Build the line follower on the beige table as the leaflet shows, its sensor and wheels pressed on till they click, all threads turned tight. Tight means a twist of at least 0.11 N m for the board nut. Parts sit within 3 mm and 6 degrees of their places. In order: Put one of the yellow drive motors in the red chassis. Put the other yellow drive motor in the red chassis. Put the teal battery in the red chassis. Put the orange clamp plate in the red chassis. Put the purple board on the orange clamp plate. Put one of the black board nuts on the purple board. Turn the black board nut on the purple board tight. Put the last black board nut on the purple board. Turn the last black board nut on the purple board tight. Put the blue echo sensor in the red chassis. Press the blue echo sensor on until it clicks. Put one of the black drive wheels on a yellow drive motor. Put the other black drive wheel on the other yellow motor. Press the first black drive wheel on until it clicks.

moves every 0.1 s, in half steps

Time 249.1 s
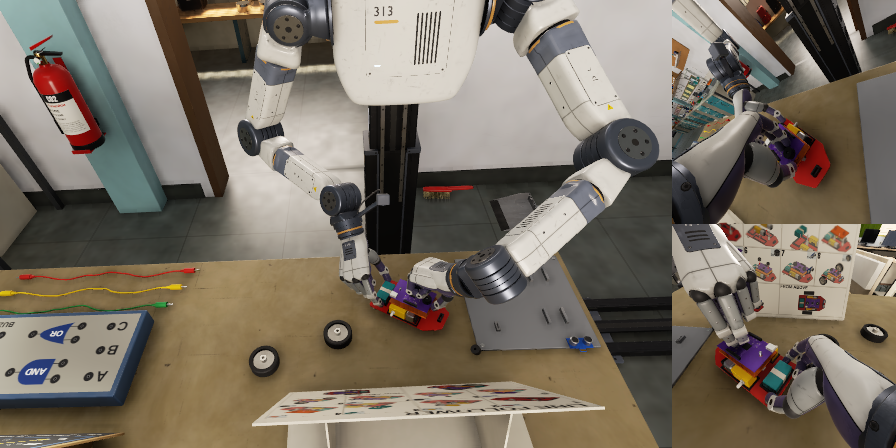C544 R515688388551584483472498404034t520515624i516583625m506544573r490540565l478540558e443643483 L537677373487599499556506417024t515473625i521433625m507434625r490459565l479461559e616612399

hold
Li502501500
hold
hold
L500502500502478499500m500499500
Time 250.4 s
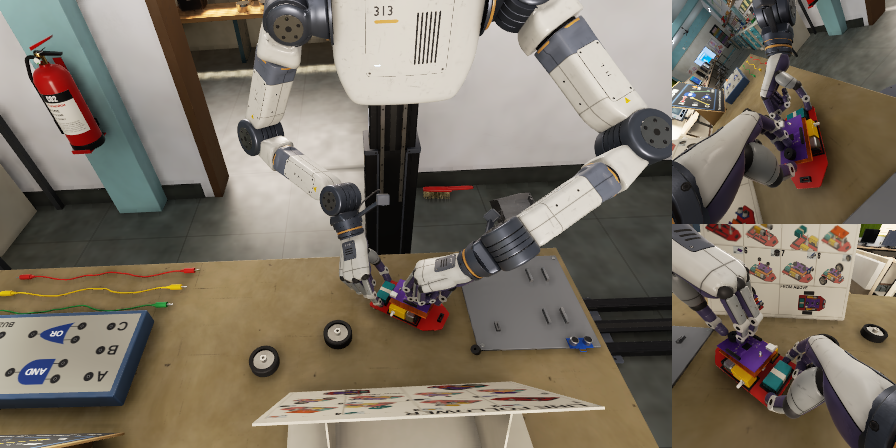C544 R515688388551584483472498404034t520515624i516583625m506544573r490540565l478540558e443643483 L537677374493600495597506478024t515473625i524434625m507433625r490460566l479461559e631614410

hold
L498502497
hold
hold
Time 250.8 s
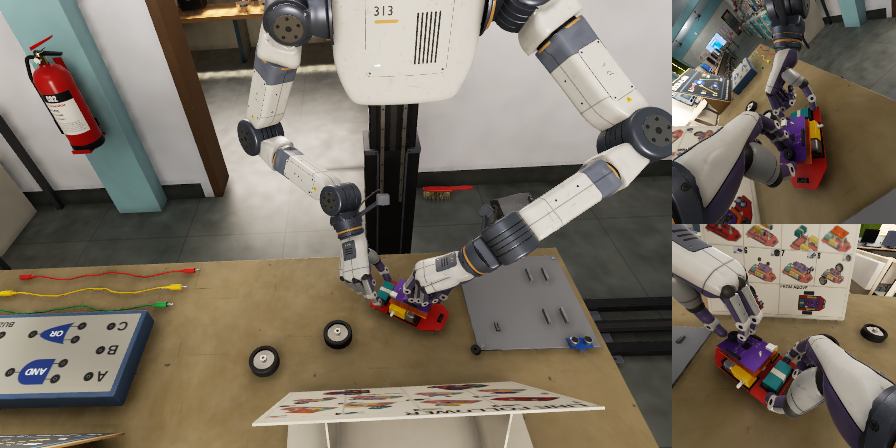C544 R515688388551584483472498404034t520515624i516583625m506544573r490540565l478540558e443643483 L537677374492600495599507486023t515473625i524434625m507434625r490460566l479461559e633614411

hold
L500504500
L498506501
Lm499499501
L497502499500502500500
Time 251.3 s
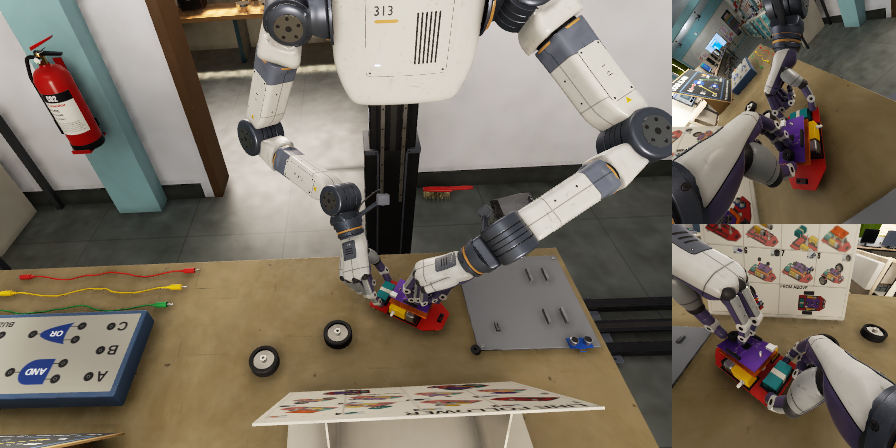C544 R515688388551584483472498404034t520515624i516583625m506544573r490540565l478540558e443643483 L537677374492600495599507485023t515473625i524434625m506435625r490460566l479461559e632614411

Li500499500
Lm500498501
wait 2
Lt500495500i500504500m500505500
hold
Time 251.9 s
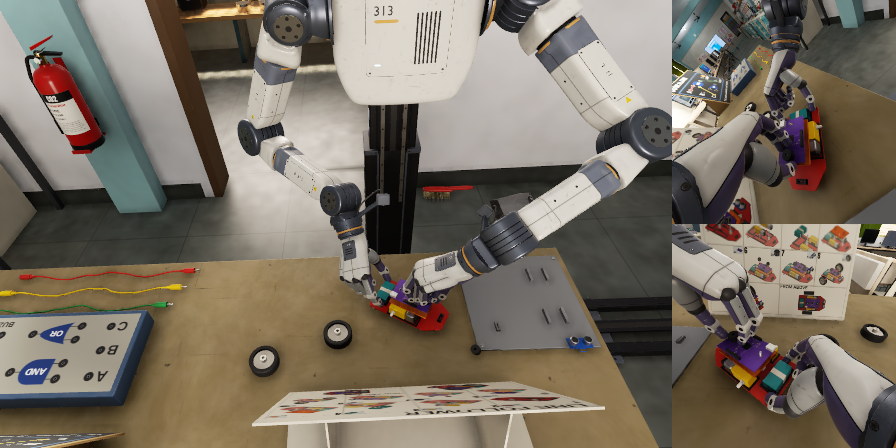C544 R515688388551584483472498404034t520515624i516583625m506544573r490540565l478540558e443643483 L537677374492600495599507484020t516470625i524436625m506436626r490460566l479461559e632614411

Lt500495500i500504500m500506500
Lt499500500i500504500m500506500
Li500504500m500505500
Li500505500m500506499
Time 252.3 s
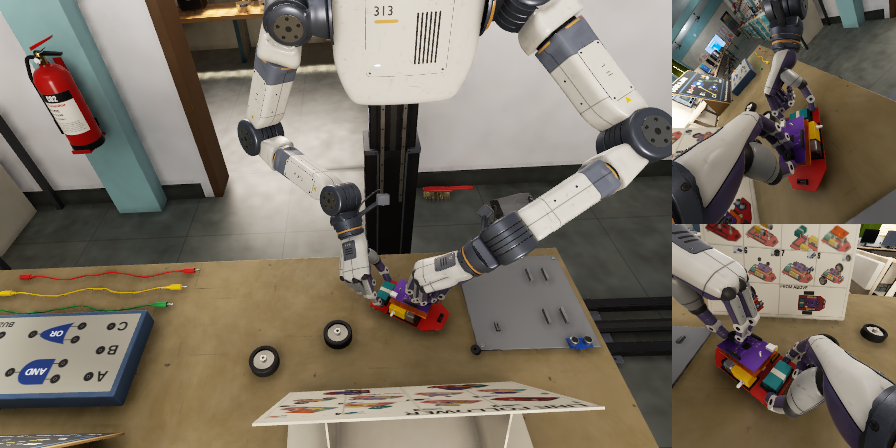C544 R515688388551584483472498404034t520515624i516583625m506544573r490540565l478540558e443643483 L537677374492600495599507485014t515470625i524440625m506442626r490460566l479461559e632614411

Li500505500m500500499
Li500505500
Lt500497499i500501499m500502499
Lt501486496i499505498m500508497r500500499l500500499
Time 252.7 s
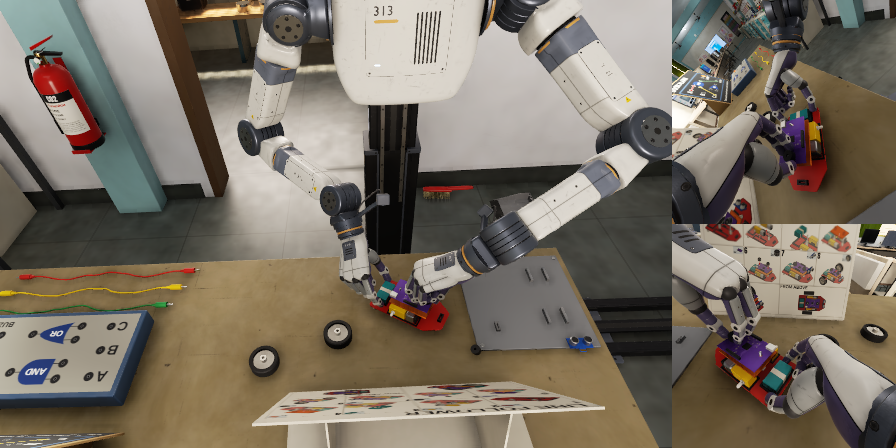C544 R515688388551584483472498404034t520515624i516583625m506544573r490540565l478540558e444643483 L537677374492600495599507485013t515470625i524442626m506443625r490460566l479461559e632614411

Lt502474491i498511495m499513495r500500497l500500497
Lt503472490i497513495m499513494l501500497
Lt503471488i497514494m499514493r500500497
Lt503471487i496515494m500515492r500500497l501499498
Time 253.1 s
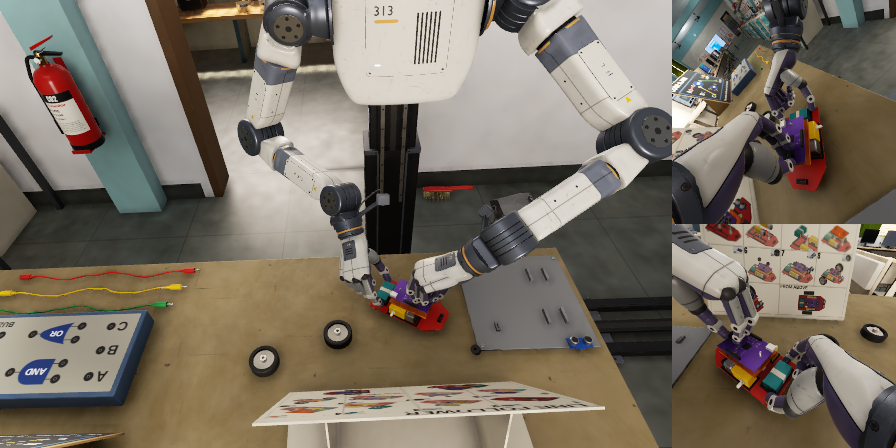C544 R515688388551584483472498404034t520515624i516583625m506544573r490540565l478540558e443643483 L537677374492600495599507485008t516467624i524443625m505444625r490460563l479461556e632614411

Ll501499498
Lt501478492i498511496m499512494r500500497l500500498
Lt501476491i498513495m497513493r500500497l500500498
Lt502473489i498514494m496514493l500500498
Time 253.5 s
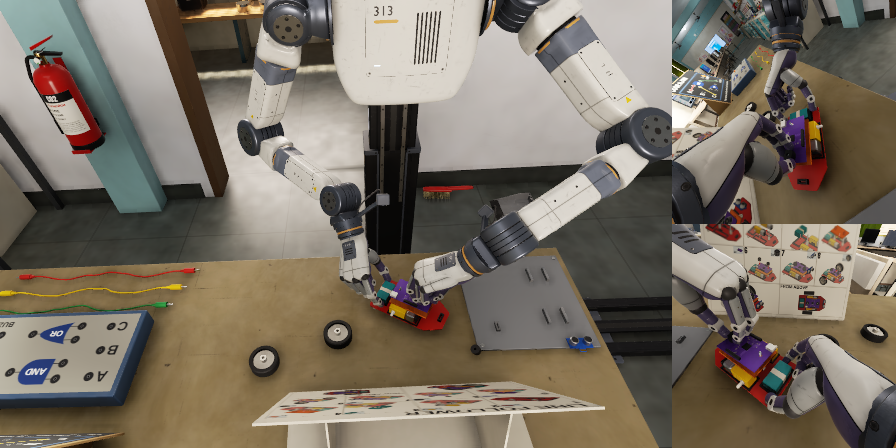C544 R515688388551584483472498404034t520515624i516583625m506544573r490540565l478540558e443643483 L537677374492600495599507485009t515467624i524443625m507444625r490460559l479460554e632614411

L499504498500506500500t504470487i496515494m498515492r500499497l500499498
L499504498502520499500l500499498
L499502498500532500500m500514492
L499504498499536498500r499499499l500499499
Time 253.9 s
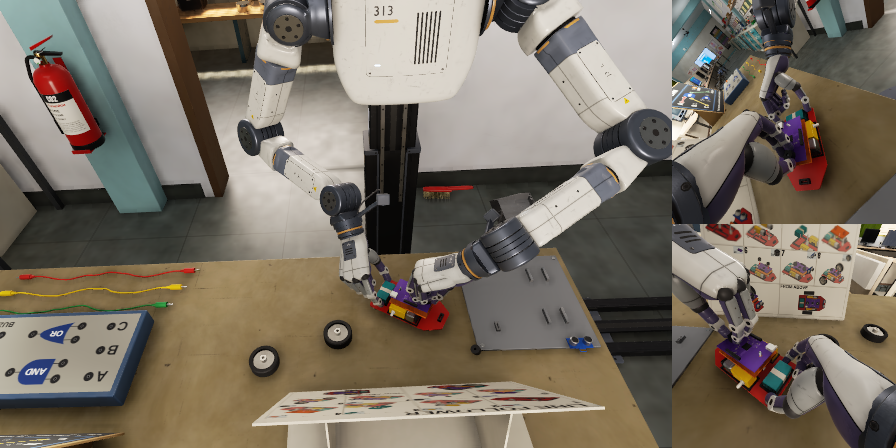C544 R515688388551584483472498404034t520514624i516583625m506544573r490540565l478540558e443643483 L537677374491600496595507471008t516467624i523443625m506445625r490459557l479459551e630614409

L499504498500528500500
L499504498502516499500
Lt501471487i498516493m499513493r500498499
L500504500
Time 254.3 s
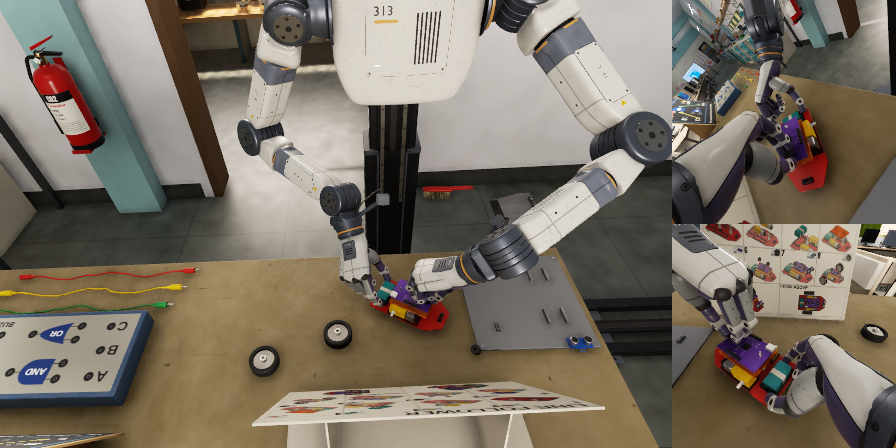C544 R515688388551584483472498404034t520514624i517583625m506544573r490540565l478540558e443643483 L537677374491600497592507462008t518467624i524442626m507446625r490458556l478458551e628614407

hold
Lt498471487
hold
L501504502500504500500
L501504502500516500500
L503504501499528498500
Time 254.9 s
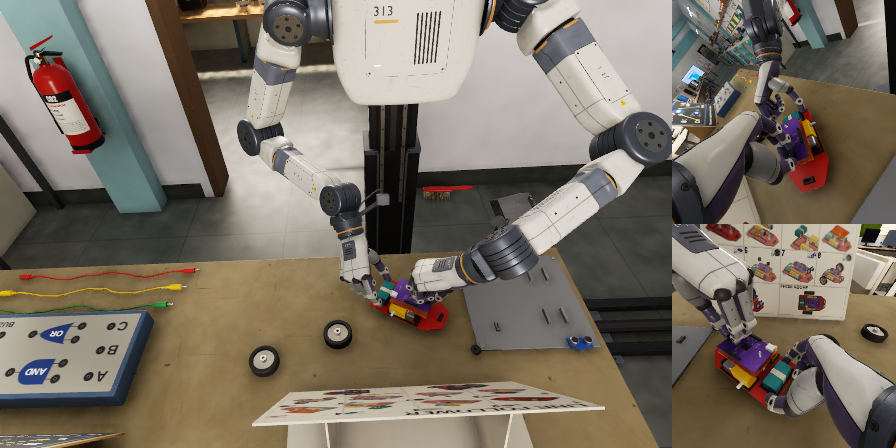C544 R515688388551584483472498404034t520514624i517583625m506544573r490540565l478540558e443643483 L537677374491600497591507458008t519467624i525443625m508446625r490457556l478458551e627614407

L503504501501524497500
hold
Lt496471488m497512493
hold
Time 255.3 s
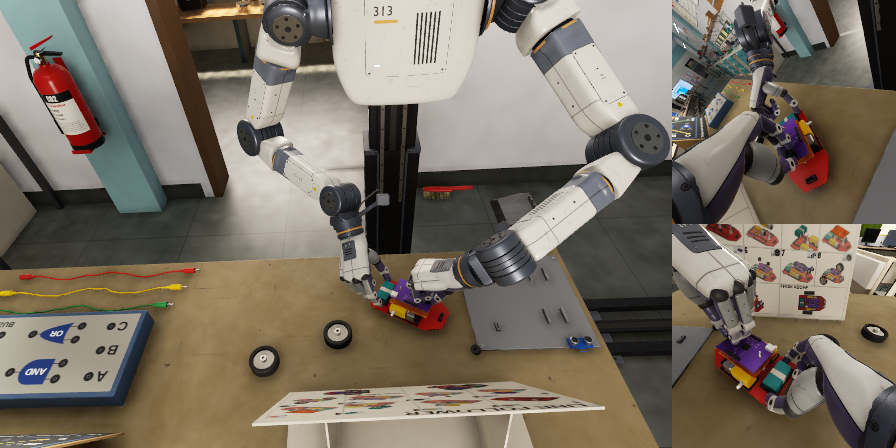C544 R515688388551584483472498404034t520514624i517582625m506544573r490540565l478540558e443643483 L537677374491600498586507449008t520467624i525442625m508447625r490457556l478458551e625614405

hold
hold
Lt496472488m500510494
L500504500500510500500
L500504500500524500500e484492484
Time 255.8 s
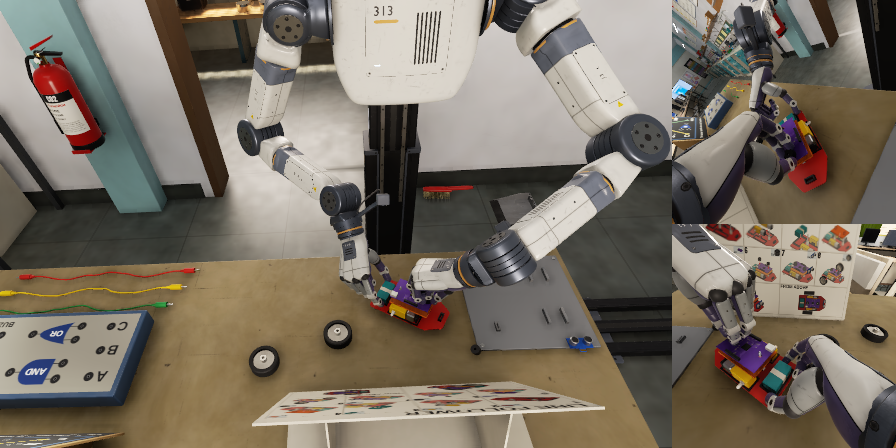C544 R515688388551584483472498404034t520514624i517582625m506544573r490540565l478540558e443643483 L537677374491600498585507448007t519467624i525442625m506448624r490457556l478458551e624614405

L500504500500528500500
Lt494472488
L501504502500508500500
hold
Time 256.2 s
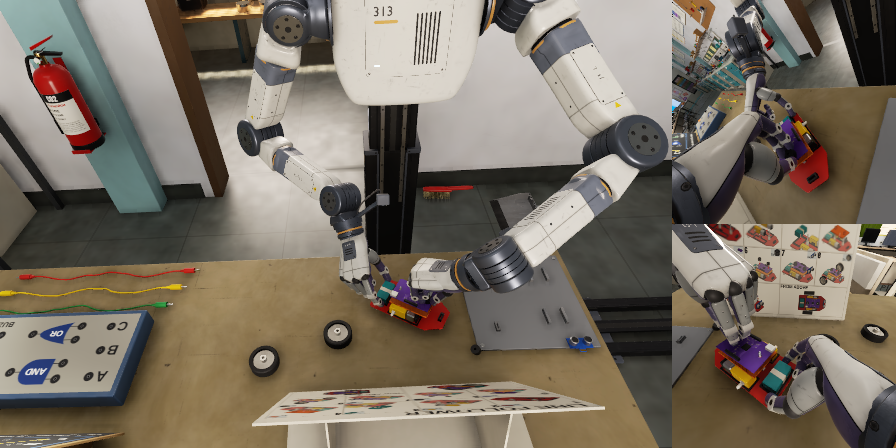C544 R515688388551584483472498404034t520514624i517582625m506544573r490540565l478540558e443643483 L537677374491600499578507438007t519467624i524442625m506448624r490457556l478458551e622612402

hold
L499500498500500500500
hold
Lt492472487
hold
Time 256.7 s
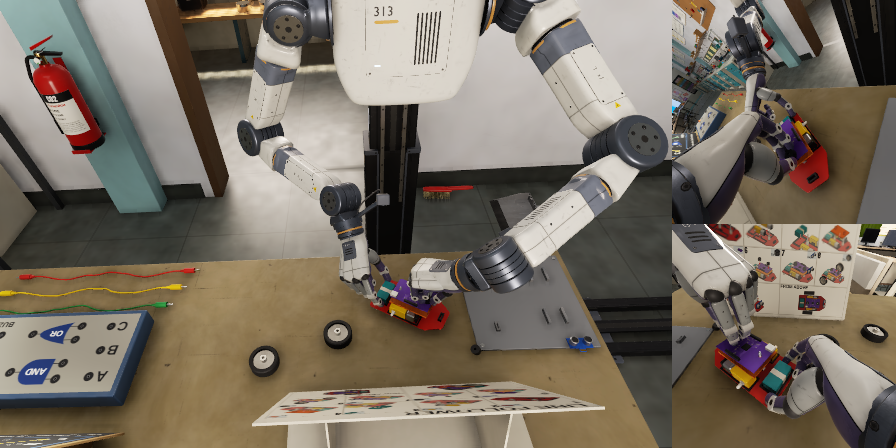C544 R515688388551584483472498404034t520514624i517582625m506544573r490540565l478540558e443643483 L537677374491600499578507438007t518467624i525442625m507448624r490457556l478458551e622613402

Lt494476490i497514494m499508495
L500502500t497490497i499506498m500503498
L503504501499502498500t501501500i500499500m500499500
Lt501503500i500497500m500497500
Lt501504500i500495500m500496500
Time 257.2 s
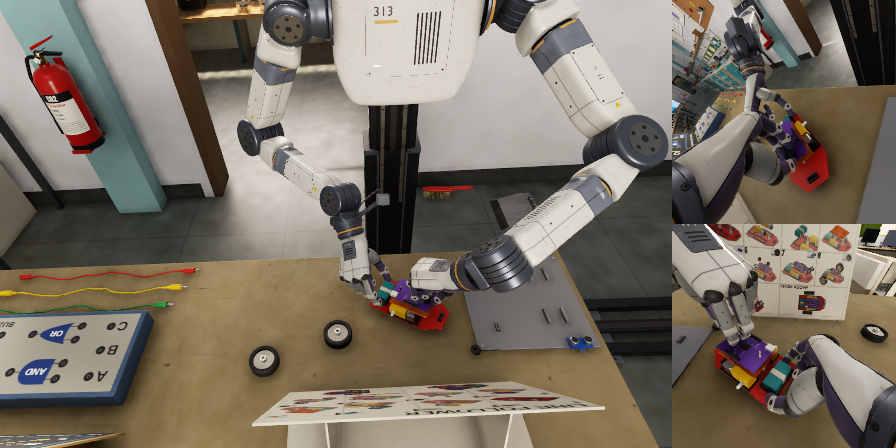C544 R515688388551584483472498404034t520514624i517582625m506544573r490540565l478540558e443643483 L537677374491600499578506438010t519468624i525441625m507446625r490457556l478458551e622612402

Lt498507500i500492500m500488500r500502504l500501503
Lt497505500i500492500m500487500
Lt497501500i499493500r500502507l501502506
Lt498498500i499495500m500498500r500500504
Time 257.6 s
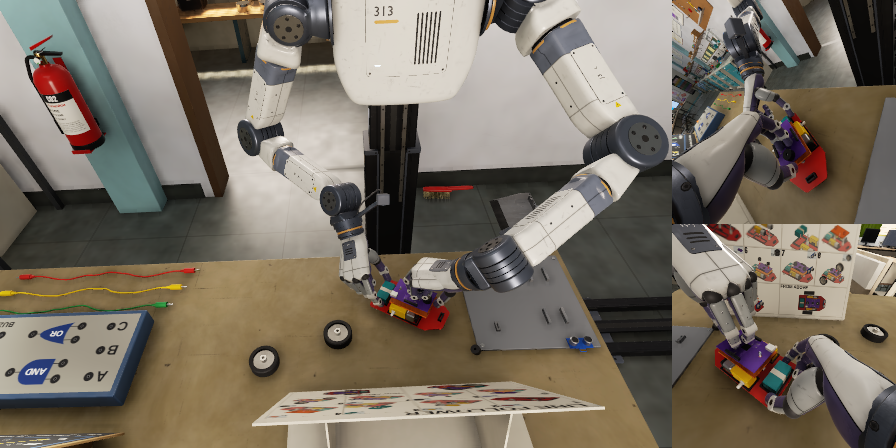C544 R515688388551584483472498404034t520514624i517583625m506544573r490540565l478540558e443643483 L537677375491600499578506438026t516474624i524434625m506433624r490459560l478460554e622612402

Li499497501m500501501r500500504l500500503
Li499498501m500502501r500500502l500500502
L499500498i499499501r500500502l500500502
L498500497r500500502
L498498497i500500501
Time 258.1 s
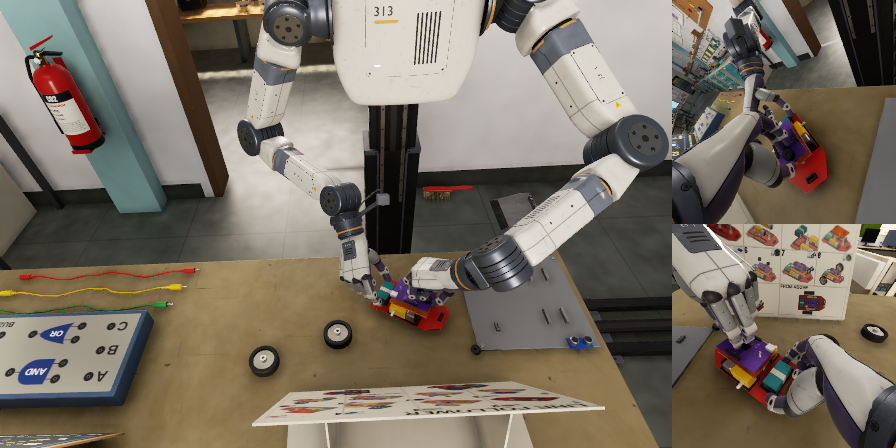C544 R515688388551584483472498404034t520514624i517582625m506544573r490540565l478540558e443643483 L537677375491600499578506438025t516472624i523431626m506434625r490459565l478461559e622612402

Li501501500r500501501
L499498498i501502500
Li501502499
Li500502499
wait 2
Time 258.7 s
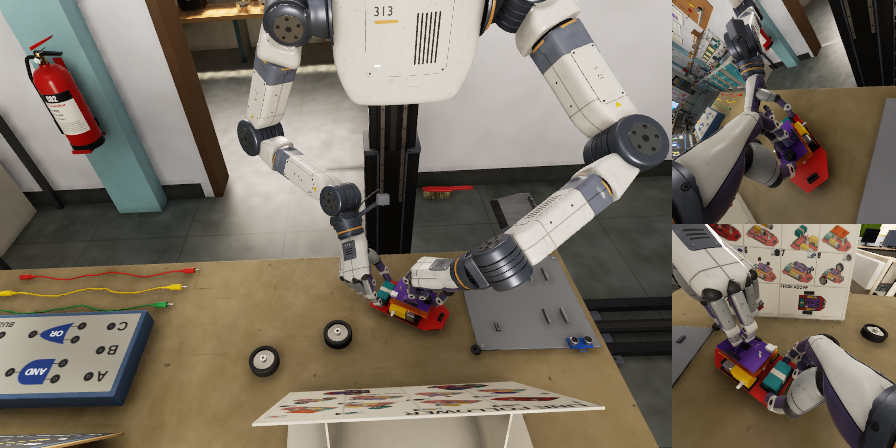C544 R515688388551584483472498404034t520514624i517582625m506544573r490540565l478540558e443643483 L537677374491600499578506438023t516472624i524434625m506434625r490460566l478460559e622612402

L501490497
L501480497
L499476498
L499482498
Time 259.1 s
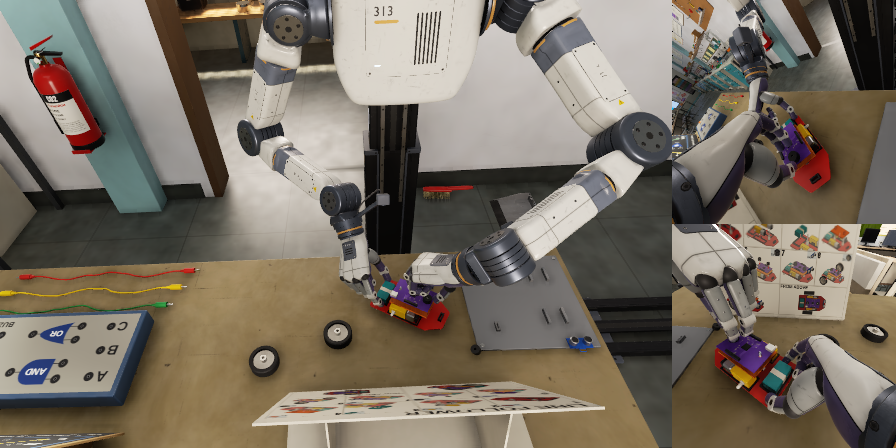C544 R515688388551584483472498404034t520514624i517582625m506544573r490540565l478540558e443643483 L537673375491600499578506438023t515472624i524434625m506434625r490460566l478460559e623611402

L499490498
hold
L499500498
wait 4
Lt499504501i500494502m500504498
Lt499516502i498481503m499516486
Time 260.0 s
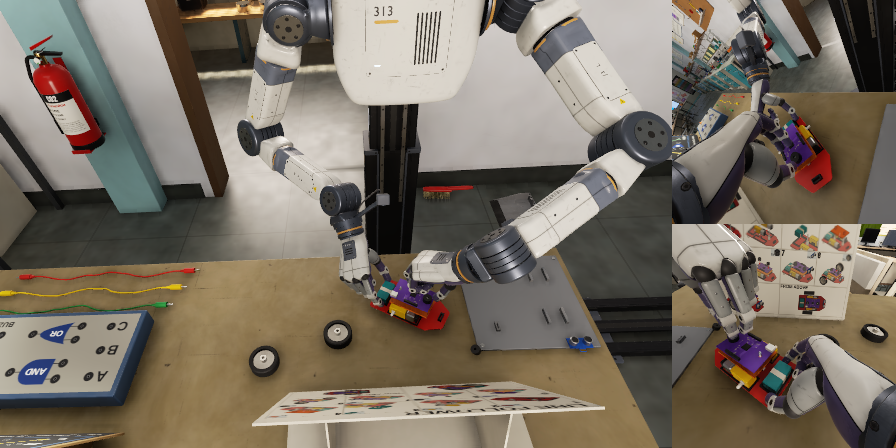C544 R515688388551584483472498404034t520514624i517582625m506544573r490540565l478540558e443643483 L537672375491600499578506438024t515473624i524433625m506435625r490460566l478461559e623611402

Lt499530501i497468501m499523466
Lt500533498i494469497m500518456
Lt501526497i494479496
Li495490497
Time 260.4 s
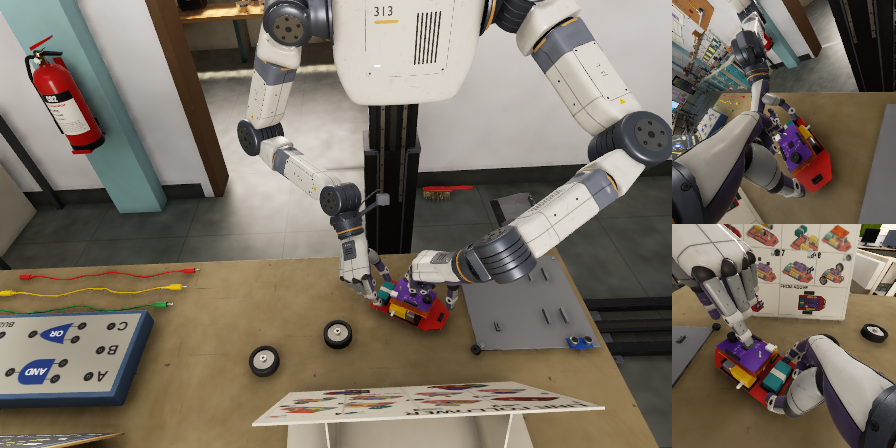C544 R515688388551584483472498404034t520514624i517582625m506544573r490540565l478540558e443643483 L537672375491600499578506438064t515507624i518398625m506458581r490460566l478461559e623611402

Lm500500495
Lm500499496
L501502497500498500500t500490501i499505501
L503500496498486501500t499483501i499512501m500499498
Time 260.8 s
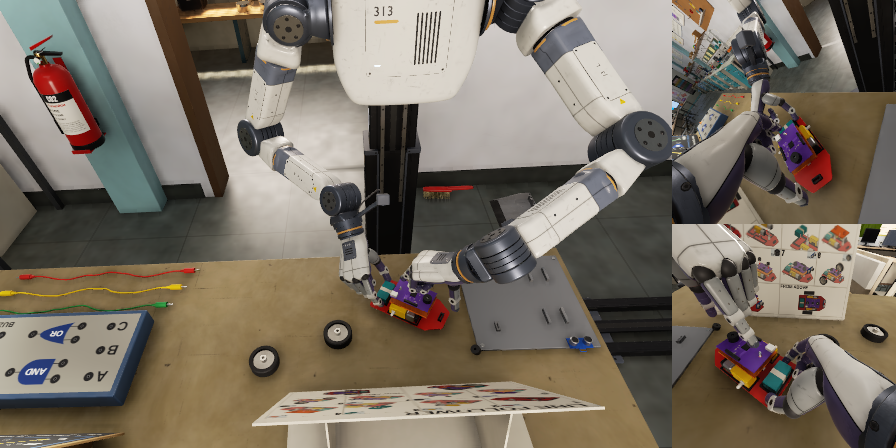C544 R515688388551584483472498404034t520514624i517582625m506544573r490540565l478540558e443643483 L537672375491600499578506438069t515510623i515397625m506457575r490460566l478461559e623611402

L505498493497470502500t500485501i500512501
L508496491492452502500t500488500i500509499
L512498489490440503500t500486500i500509499
L515502487489432501500t500486500i500511500
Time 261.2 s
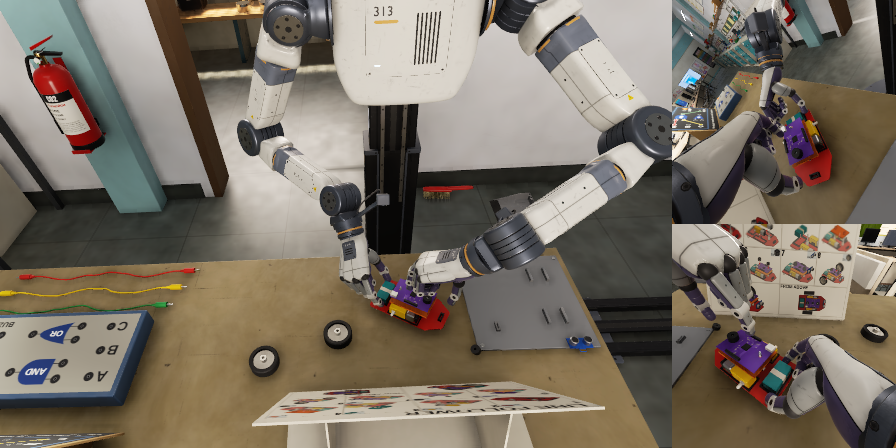C544 R515688388551584483472498404034t520514624i517582625m506544573r490540565l478540558e443643483 L539672373492599492592505462043t515492624i515411625m506457574r490460566l478460559e631611407

L517502481488430500500t500487500i500513500
L518502479488430500500t500490500i500513500
L518502479488430500500t500502500i500501500
L519504478489430497500t500497499i500504499m500500499r500500499
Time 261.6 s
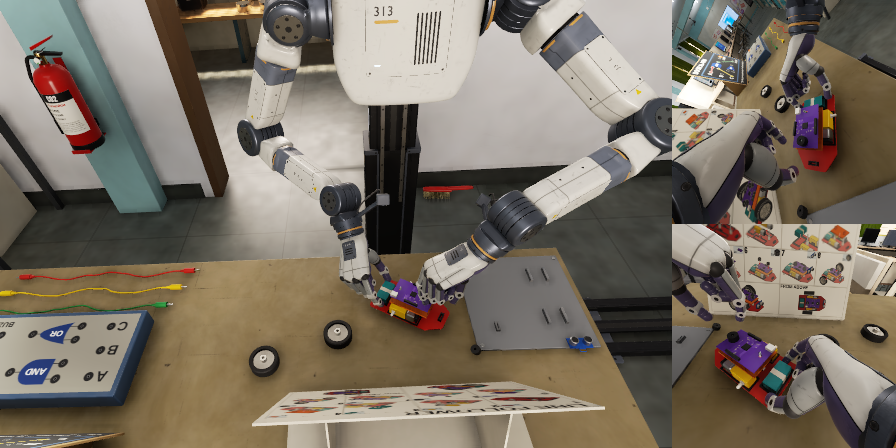C544 R515688388551584483472498404034t520514624i517582625m506544573r490540565l478540558e443643483 L543672369499598482600503509023t515479624i515425625m506457574r490460566l478460559e639612415

L520504475490430494500t500498500i500505500m500499500r500500501
L521506472489428492500t500497500i500505500m500500501
L520506470489428492500t500498500i500503500m500500501r500500501
L520508470490430490500t500497500i500503500r500500499
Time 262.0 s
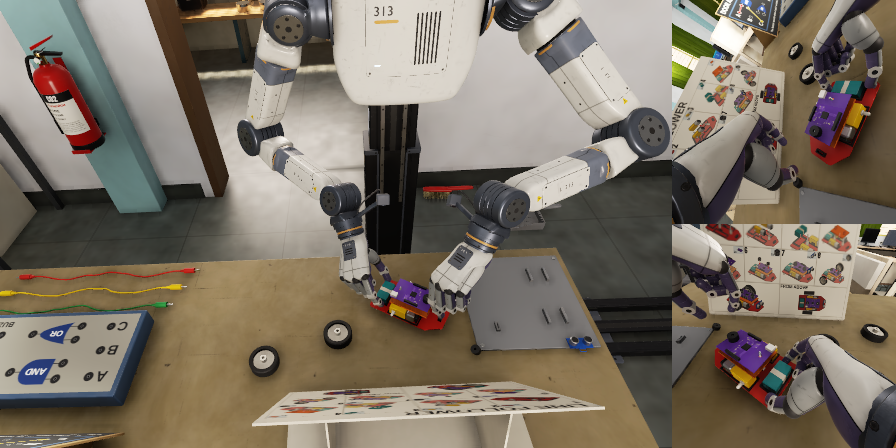C544 R515688388551584483472498404034t520514624i517582625m506544573r490540565l478540558e443643483 L547672364512597478585502553020t515478624i515428625m506457575r490460567l479460559e636621422

L522510469493430488500t501492499i501507499m500500497r500500497l500500498
L520512470495428487500t500498500i500502500m500500499r500500499l500501500e437546503
L520514470495428487500t500502500i500499500m500500501r500500501e431540495
L518516471497428486500i499497501m500500502
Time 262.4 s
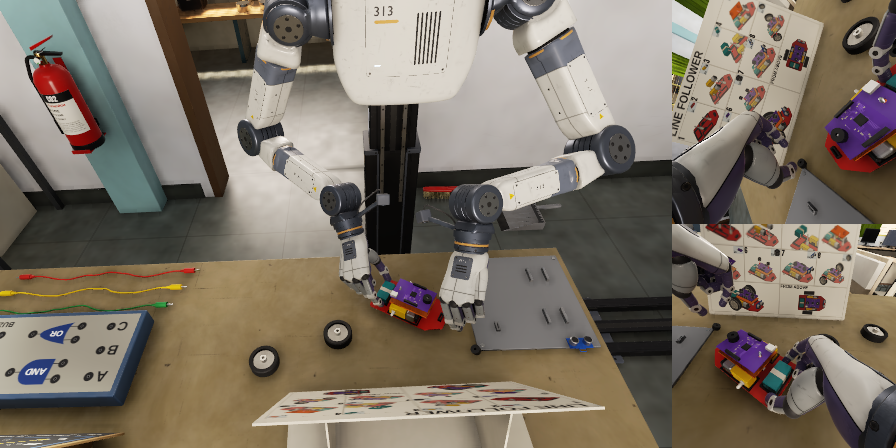C544 R515688388551584483472498404034t520514624i517582625m506544573r490540565l478540558e443643483 L552674359528594483551500586015t516474624i516431625m506457573r490460565l478461559e626630424

L518518471499428487500
L517522472501430486500
L516526475503430485500
L513530479503432485500
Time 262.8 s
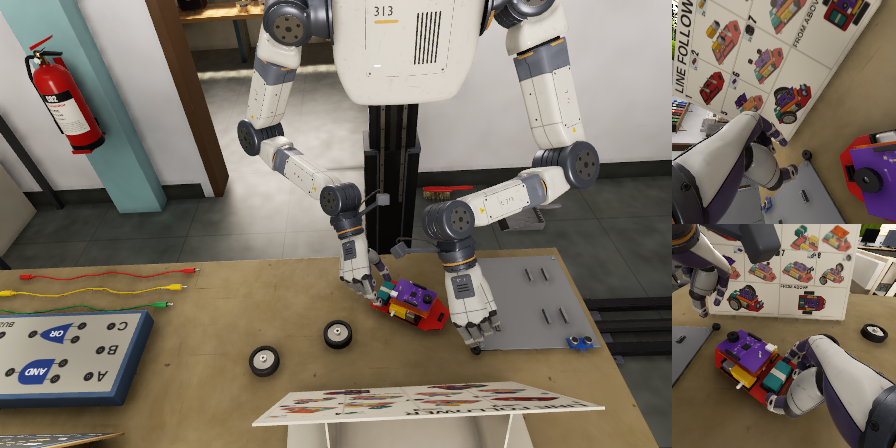C544 R515688388551584483472498404034t520514624i517582625m506544573r490540565l478540558e443643483 L556678354540591500505498600019t515477624i515429626m506457574r490460566l478461559e609636422

L510532481505436488500e416506476
L507538487504452491500e436500481
L504538491503472494500
L502528499503488496500
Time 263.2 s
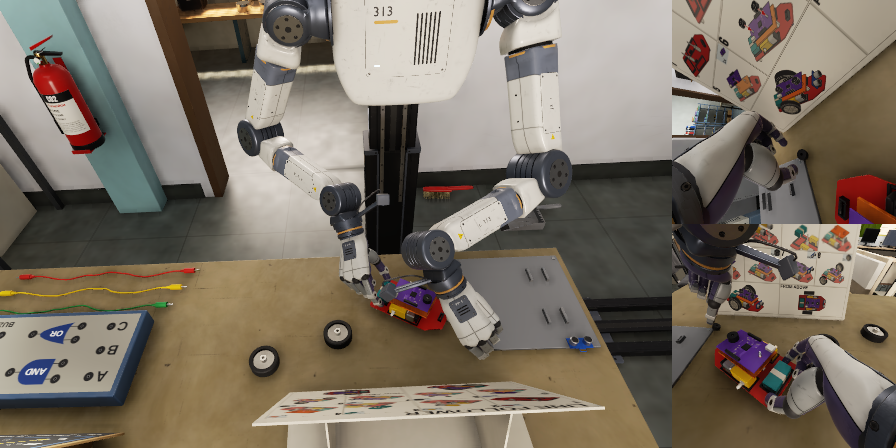C544 R515688388551584483472498404034t520514624i517582625m506544573r490540565l478540558e443643483 L558684352543589516472496596019t515477624i515429626m506457574r490460566l478461559e597637418

hold
L499504498
hold
L499502498
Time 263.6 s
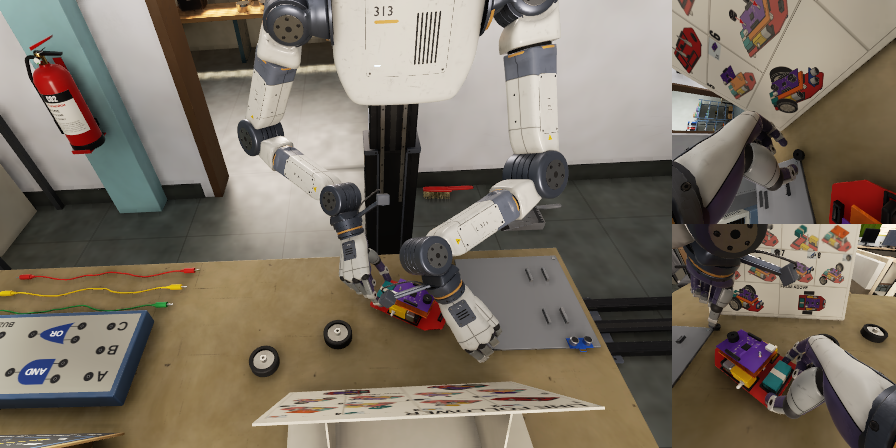C544 R515688388551584483472498404034t520514624i517582625m506544573r490540565l478540558e443643483 L558686352543588517470496595019t515477624i515429626m506457574r490460566l478461559e596637418

hold
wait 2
L501510497
L502518499499500498500
L500522500
